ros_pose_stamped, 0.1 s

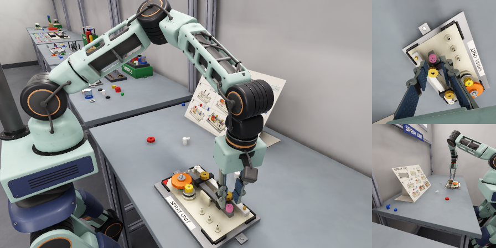R 346 -401 78, 4 12 -99, -97 26 0, 31. Base. Camera 15 -713 525, 48 74 -47, 84 -55 -1
pose: {position: {x: 0.3462, y: -0.4007, z: 0.0785}, orientation: {x: -0.607, y: 0.793, z: 0.035, w: 0.049}}
gripper: {position: 0.0305}
base: {forward: 0.0000, left: 0.0000, turn_left: 0.000}

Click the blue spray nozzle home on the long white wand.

pose: {position: {x: 0.3496, y: -0.3628, z: 0.0955}, orientation: {x: -0.607, y: 0.792, z: 0.036, w: 0.049}}
gripper: {position: 0.0339}
